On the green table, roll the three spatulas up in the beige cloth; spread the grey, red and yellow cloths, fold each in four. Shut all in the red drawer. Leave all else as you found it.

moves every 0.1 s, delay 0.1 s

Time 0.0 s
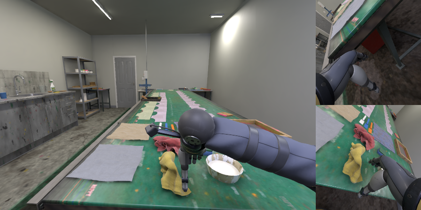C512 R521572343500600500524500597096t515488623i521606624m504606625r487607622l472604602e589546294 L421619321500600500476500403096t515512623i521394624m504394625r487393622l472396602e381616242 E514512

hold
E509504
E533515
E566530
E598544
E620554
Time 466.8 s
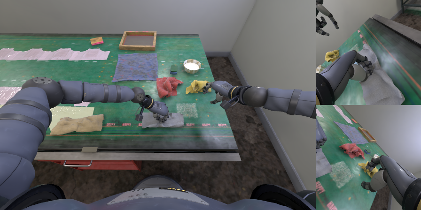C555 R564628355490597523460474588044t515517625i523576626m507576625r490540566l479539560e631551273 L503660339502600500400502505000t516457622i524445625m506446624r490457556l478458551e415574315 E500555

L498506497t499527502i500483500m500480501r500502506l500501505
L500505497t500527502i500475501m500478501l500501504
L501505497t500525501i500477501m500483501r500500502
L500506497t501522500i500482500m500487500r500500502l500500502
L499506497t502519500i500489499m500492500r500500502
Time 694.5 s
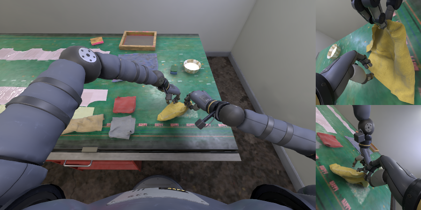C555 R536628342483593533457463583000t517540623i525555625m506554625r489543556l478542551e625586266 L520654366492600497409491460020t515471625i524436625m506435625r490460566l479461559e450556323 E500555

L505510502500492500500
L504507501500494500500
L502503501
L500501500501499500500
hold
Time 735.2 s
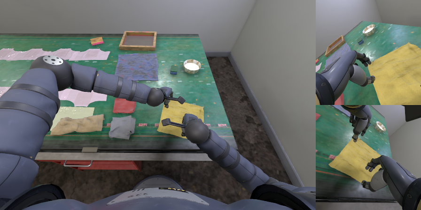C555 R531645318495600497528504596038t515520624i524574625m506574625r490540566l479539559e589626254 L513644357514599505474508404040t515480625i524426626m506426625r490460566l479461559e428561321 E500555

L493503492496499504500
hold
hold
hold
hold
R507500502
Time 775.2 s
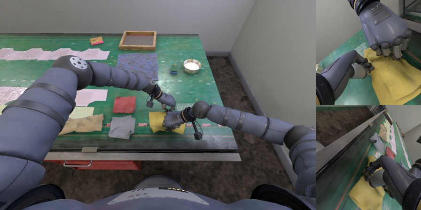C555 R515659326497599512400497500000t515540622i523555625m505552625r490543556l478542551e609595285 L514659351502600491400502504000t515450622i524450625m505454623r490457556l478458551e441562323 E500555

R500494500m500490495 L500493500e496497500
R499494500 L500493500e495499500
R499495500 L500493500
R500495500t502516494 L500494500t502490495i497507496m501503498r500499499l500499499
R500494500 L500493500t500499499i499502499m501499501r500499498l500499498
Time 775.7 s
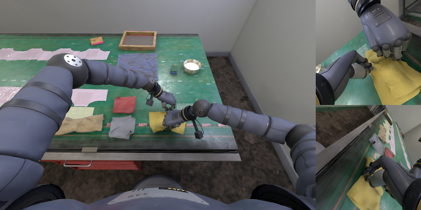C555 R515656326497599512400497500000t515540622i523553625m505551625r490543556l478542551e609594286 L514656351502600491400502504000t515450622i524450625m505454623r490457556l478458551e438561323 E500555

R499494500 L500494500t499505501i500500501m500497502r500499499l500499500e496499500
R499495500i498489496 L500494500r500501502l501501502e493501499
R499495500m500490495 L499494500r500502504l501502504e495501500
R500496500 L499495500t498504500r500502504e497499500
R500497499 L500496499i500501500m500497502r500501503l501501503e497500500
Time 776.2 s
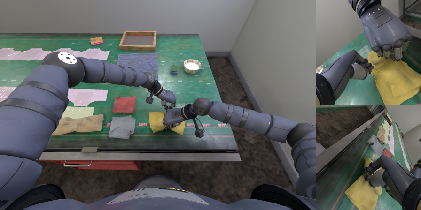C555 R515653326497599512400497500000t515540623i523553625m505551625r490543556l478542551e610593286 L514652351502600491400502504000t516452622i525448626m505453623r490458558l478459552e436559323 E500555

R500498499t502517493
Lt499503501m499496502
hold
Lt499503500
L500500500
Lt499504501i501497501
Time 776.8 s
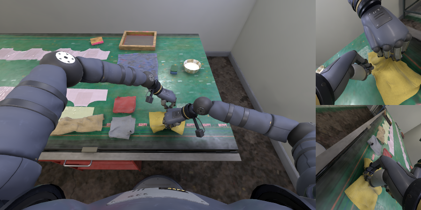C555 R515652326497599512400497500000t515540623i523553625m505551625r490543556l478542551e610593286 L513651351502600491400502504000t516453621i525449626m504453623r490459560l479460554e435559323 E500555

Lt499510502i501494501m500489503r500500502l500500501
R500501500 L500500500t499523503i502483502m499478504r500502503l500500503
Lt499529502i501477501m499476503r500502504
Li500479499m501480500
Li499487498r500500502l500500502
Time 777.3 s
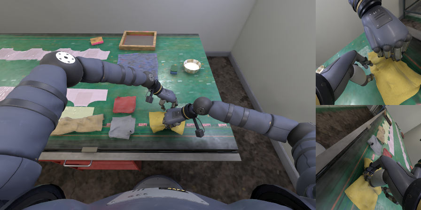C555 R515653326497599512400497500000t515540623i523553625m505551625r490543556l478542551e610593286 L513651351502600491400502504033t515478623i527431629m503430627r490460564l478460557e435559323 E500555

Li498495498
Lt500501500m501499499r500499502
Ll500501501
Lt500499501
hold
L500499500i499501499m501501500l501500500e496505499
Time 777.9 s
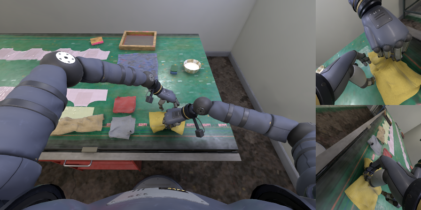C555 R515653326497599512400497500000t515540623i523553625m505551625r490543556l478542551e610593286 L514651351502600491400502504046t515484624i524423626m505423626r490460566l478461559e435559323 E500555

R500501500
R500502500
R500502500 L500499501t500499500
R500502500
hold
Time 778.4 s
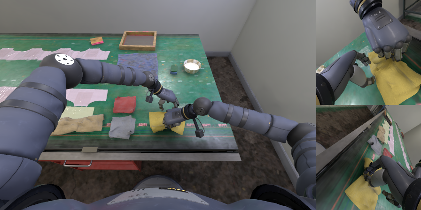C555 R515653326497599512400497500000t515540623i523553625m505550625r490543556l478542551e610593286 L513651351502600491400502504044t515483624i523424625m506424626r490460566l479461559e434560322 E500555

R500501499 L500499500
R500502499 L500498501
R500502500
L500499500
R500501500
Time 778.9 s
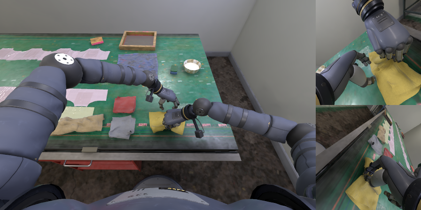C555 R515654326497599512400497500000t515540623i523553625m505550625r490543556l478542551e609593286 L514650352502600491400502504044t515483624i523424625m506424626r490460566l479461559e434560322 E500555

R500502500 L499499500
hold
hold
L500500500
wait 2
L500503499
L500507499501500500500
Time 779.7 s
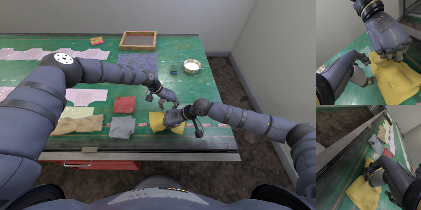C555 R515655326497599512400497500000t515540623i523553625m505550625r490543556l478542551e609594286 L513650352502600491400502504044t515483624i523424625m506424626r490460566l479461559e434560322 E500555

L500510498502499500500
L500512498502499500500
L500513497502499500500
L500513497502499500500e498509498
L500510498502500500500e497512498
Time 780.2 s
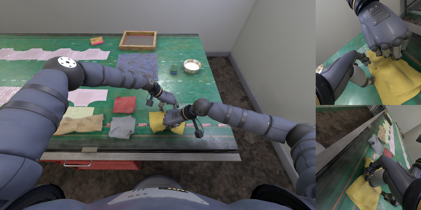C555 R515655326497599512400497500000t515540623i523553625m505550625r490543556l478542551e609594286 L513656351502600494400502503044t515483624i523424625m506424626r490460566l479461559e435563322 E500555

L500508499
hold
hold
hold
L500501500
L500503500
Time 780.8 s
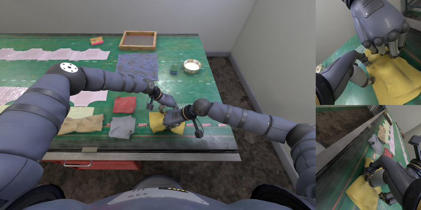C555 R515655326497599512400497500000t515540623i523553625m505550625r490543556l478542551e609594286 L513659350502600496400502503044t515483624i523424625m506424626r490460566l479461559e434567321 E500555

L500504499
L500504499
L500505499
R500501500 L500505500500500500500
Lm500499500
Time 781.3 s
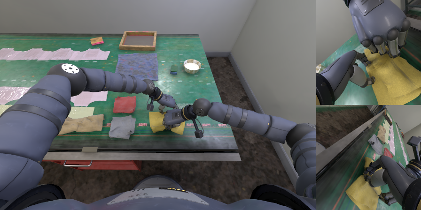C555 R515655326497599512400497500000t515540623i523553625m505550625r490543556l478542551e609594286 L514660351502600496400502502044t514483624i523424625m506424625r490460566l479461559e434567322 E500555

Lt501499501
hold
Lm500498500
L499505499m500499500
Lt500498500
hold
L498505499t500491500i500508500m500508500
L497505499t500487500i500511500m500512500
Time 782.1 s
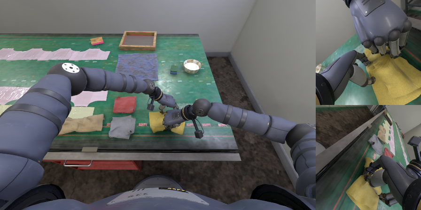C555 R515655326497599512400497500000t515540623i523553625m505550625r490543556l478542551e609594286 L514660351501600497400501502045t515483625i523424625m506423625r490460566l479461559e435567322 E500555

L497505500i500511500m500512500
L498505499t501493499i500502500m500502500
L498505499t501483496i499505499m500505498r500500497l500500498
L498505499t502475493i499509497m499509496
L498504499t502475492i499511497m499510496r500500497l501500497
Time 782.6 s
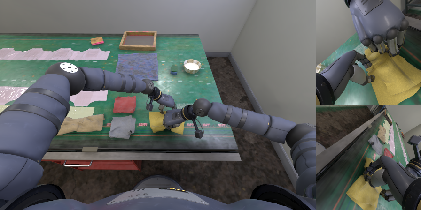C555 R515655326497599512400497500000t515540623i523553625m505550625r490543556l478542551e609594286 L512660351501600497400501502027t515477625i523435625m506435625r490460566l479461559e434567322 E500555

L498503500t501484495r500500497
L497502500i499505499m500504500r500500497l501500498
L496503500i499506499r500500497l500500498
L495504500r500500497l500500498
L494505500t500495499i500506499l500500498
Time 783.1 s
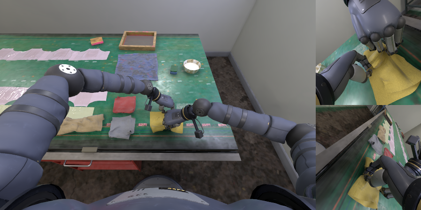C555 R515655326497599512400497500000t515540623i523553625m505551625r490543556l478542551e609594286 L512661351502600496400502502001t516458621i523441624m506443623r490460561l479460555e432568321 E500555

Lt500499500i500505499m500502500r500499497l500499498
L495505500500500501500t499502501i500504499m500501500l500499498
Lt499503502i500504500m500500501
Lt499504502i500503500m500499501r499498499l500499500
Lt499504502i500503500r499499501l500500501
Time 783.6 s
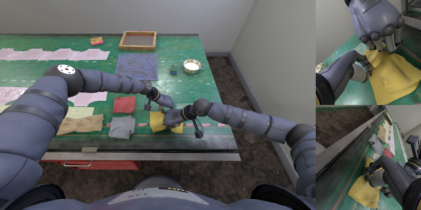C555 R515655326497599512400497500000t515540623i523553625m505551625r490543556l478542551e609594286 L511660351503600496400503502004t516460622i524440625m506443624r490459557l479459552e431568321 E500555

Lt500498500i499506499m500502500r500500503l500501502
L495506499t501491497i499509497m500505498r500500502
L494506499t502484493i498513495m500509496r500499500l501500500
L493505499t501485494r500499498l500499498
L493505499i498512496r500499497
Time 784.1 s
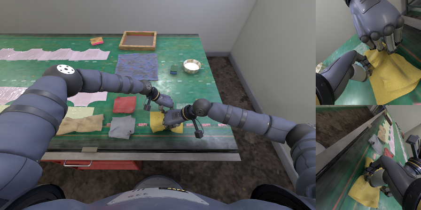C555 R515655326497599512400497500000t515540623i523553625m505551625r490543556l478542551e609594286 L510660351503600496400503502000t516458622i524441625m506444624r490458559l479460553e431568321 E500555

L493505499
Ll500499499
hold
L495505500m499508497
hold
hold
Li497512496m499509496
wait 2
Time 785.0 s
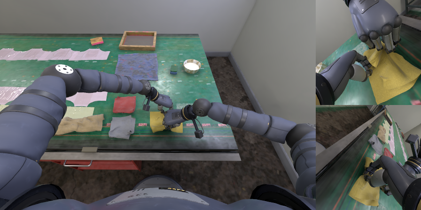C555 R515655326497599512400497500000t515540623i523553625m505551625r490543556l478542551e609594286 L510660351503600496400503502000t516458622i523442626m506445624r490457556l478458551e430568321 E500555

Lt502486494i498512496
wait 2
R499499501 L495504500t502485494
L496502500
R499498500 L496500501
R499497500 L497497501
R499496500 L499494500i498512496
R499497500 L500493500
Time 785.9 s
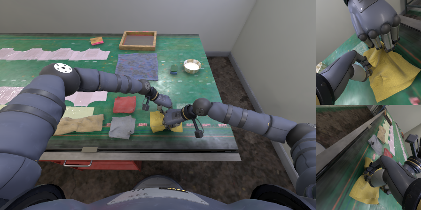C555 R515654326497599512400497500000t515540623i523553625m505551625r490543556l478542551e609593286 L509659350502600496400502502000t516459623i523443626m506445624r490457556l478458551e430566321 E500555

R499497500 L500494500m500509496
R499497500 L501494500
R499497500 L501493500t502484493
R499497500 L500493500i498512495
R499497500 L500494500
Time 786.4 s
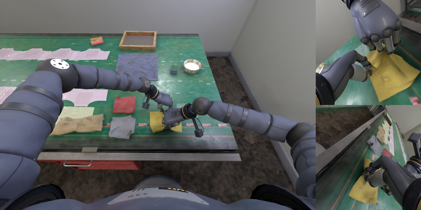C555 R514652326497599512400497500000t515540623i523553625m505551625r490543556l478542551e609593287 L509656350502600496400502502000t516459623i523443626m507445625r490457556l478458551e430563321 E500555

R499497500 L501494500m498509496
R499496500 L501494500
L500494500
R500498500 L500495500t502483493i498511496
R500498500 L500496500
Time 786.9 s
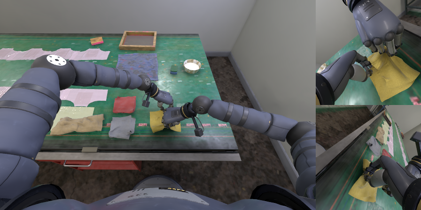C555 R514651326497599512400497500000t515540623i523553625m505550625r490543556l478542551e609593287 L509653351502600496400502502000t515459623i524444625m505445625r490457556l478458551e429561322 E500555

hold
hold
hold
R499497499 L501497500
R499494499 L501493500
R499492500 L502489499
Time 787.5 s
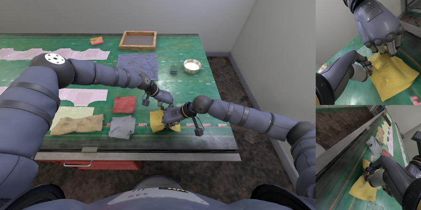C555 R513649326497599512400497500000t515540623i523553625m505550625r490543556l478542551e609592287 L510651351502600496400502502000t516459623i524444626m505445625r490457556l478458551e429559322 E500555

R499490500 L502488500
R499489500 L503487501
R500489500500501499500 L504488500
R500490500 L505488500
R500490500 L504488500
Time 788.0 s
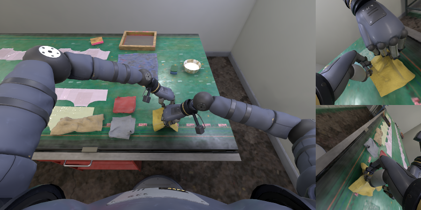C555 R513644326498599512400498500000t515540623i523553625m505550625r490543556l478542551e610590288 L511645351502600496400502502000t516459623i524444626m505445625r490457556l478458551e429554322 E500555

R500489499 L504488500
R500489499 L505489501
R500490500 L506489501
R502490500 L506489501
R504490500 L506489500
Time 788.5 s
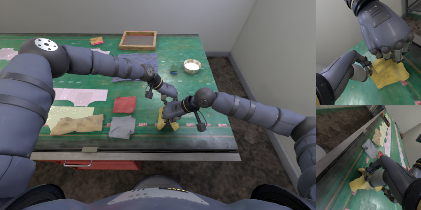C555 R514638326498599512400498501000t515540623i523553625m505550625r490543556l478542551e611588289 L514638351502600496400502502000t516459623i524444626m505445625r490457556l478458551e431549322 E500555

R506490500 L507490500
R508490500 L508490500
R509490500 L509490500
R510490500 L509490500
R510490500 L509491500
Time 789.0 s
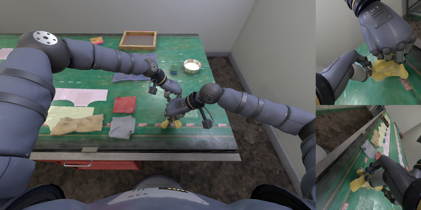C555 R517633326498599512400498500000t515540623i523553625m505550625r490543556l478542551e613585288 L518633351502600496400502502000t516459623i524444626m505445625r490457556l478458551e433546323 E500555

R508492499 L507492501
R507494499 L505494501
L503497500
L501499500
hold
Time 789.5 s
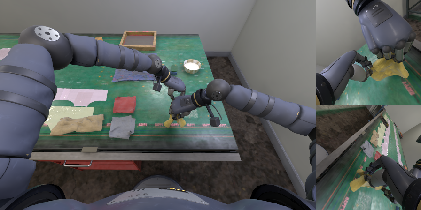C555 R521629326498599512400498500000t515540623i523553625m505550625r490543556l478542551e616582286 L521629351502600496400502502000t516459623i524444626m505445625r490457556l478458551e436544323 E500555

R500500500
hold
hold
hold
hold
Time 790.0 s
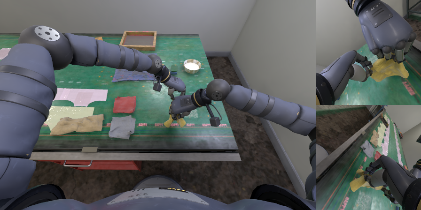C555 R521629326498599512400498501000t515540623i523553625m505550625r490543556l478542551e616582286 L521629351502600496400502502000t516459623i524444626m505445625r490457556l478458551e436544323 E500555

hold
hold
R503503499 L503503499
R506506498 L506506499
R508509497 L507509499
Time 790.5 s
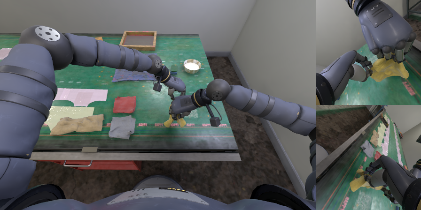C555 R522630326498599512400498501000t515540623i523553625m505550625r490543556l478542551e617582285 L522630351502600496400502502000t516459623i524444626m505445625r490457556l478458551e438545323 E500555

R508511497 L507511499
R505510499 L505510499501500500500
R502508500501499500500 L502508501
R499506501 L498506503
R495505504500500500500 L495506504
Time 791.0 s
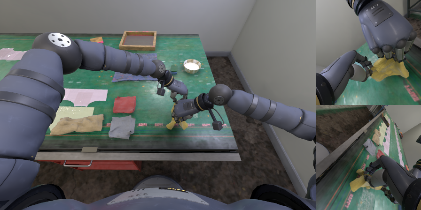C555 R525635325498599512400498500000t515540623i523553625m505550625r490543556l478542551e618583282 L525635351502600497400502502000t516459623i524444626m505445625r490457556l478458551e440548323 E500555

R491505507 L492505507
R489504509 L489504509
R488503509 L488503509
R487503508 L487503509
R488504507 L488503507
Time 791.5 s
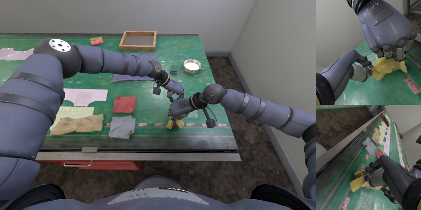C555 R520637329498599512400498500000t515540623i523553625m505550625r490543556l478542551e614586286 L520638355502600497400502502000t516459623i524444626m505445625r490457556l478458551e437551323 E500555

R489504506 L489503506
R489503505e491501509 L488503506
R489503505 L488504505
R488503505 L488504504
R488503504 L488503504
